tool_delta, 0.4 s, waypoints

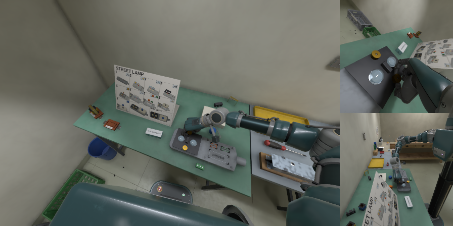R 113 616 284, -1 100 5, -99 -1 10, 5, tips 8 33 107, 26 62 109, 7 45 69, -10 42 62, -21 41 56. Base. Camera 1510, 0 82 57, 100 0 0

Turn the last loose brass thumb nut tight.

R500500501500500500495t512508495i494491494m500500499r500500500l500500500 B500500500
